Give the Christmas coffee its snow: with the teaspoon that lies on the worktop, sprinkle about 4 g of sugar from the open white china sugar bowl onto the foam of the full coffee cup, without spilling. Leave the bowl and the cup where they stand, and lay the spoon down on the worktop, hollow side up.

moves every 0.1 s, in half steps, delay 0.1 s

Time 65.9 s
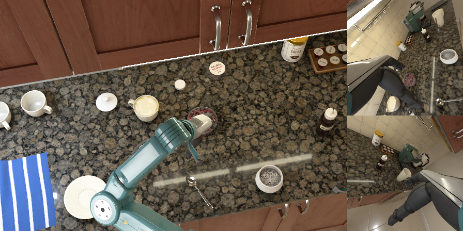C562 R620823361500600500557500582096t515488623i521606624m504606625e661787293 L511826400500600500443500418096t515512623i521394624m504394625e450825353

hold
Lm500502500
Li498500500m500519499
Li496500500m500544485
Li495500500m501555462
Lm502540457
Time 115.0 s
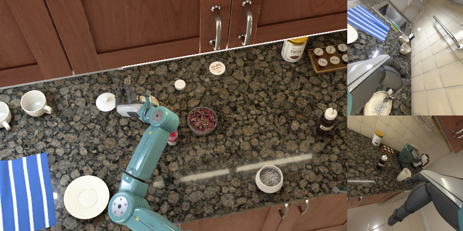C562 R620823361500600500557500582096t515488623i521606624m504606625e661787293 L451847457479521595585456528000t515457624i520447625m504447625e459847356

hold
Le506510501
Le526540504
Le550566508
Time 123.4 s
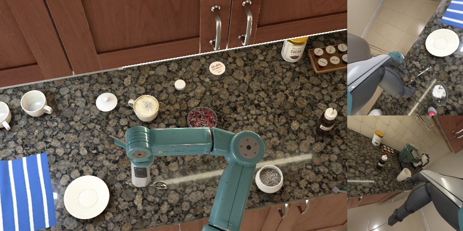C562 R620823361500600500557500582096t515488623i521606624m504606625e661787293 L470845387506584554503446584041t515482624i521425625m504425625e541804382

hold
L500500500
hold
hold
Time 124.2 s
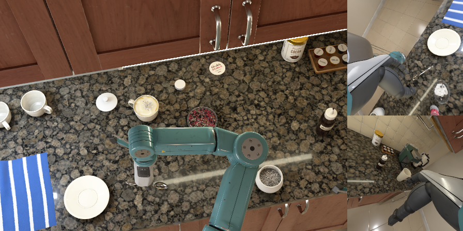C562 R620823361500600500557500582096t515488623i521606624m504606625e661787293 L471844386506584554503446584041t515482624i521425625m504425625e541804382

hold
hold
hold
hold
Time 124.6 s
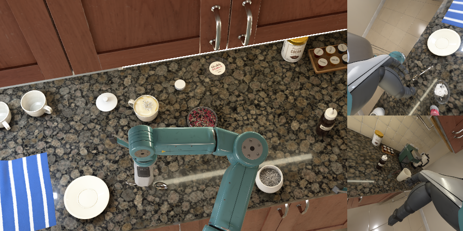C562 R620823361500600500557500582096t515488623i521606624m504606625e661787293 L471844386506584554503446584041t515482624i521425625m504425625e541804382

hold
hold
hold
hold
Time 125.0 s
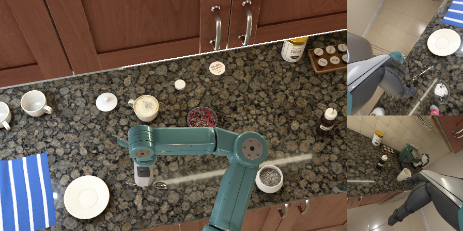C562 R620823361500600500557500582096t515488623i521606624m504606625e661787293 L471844386506584554503446584041t515482624i521425625m504425625e541804382

done
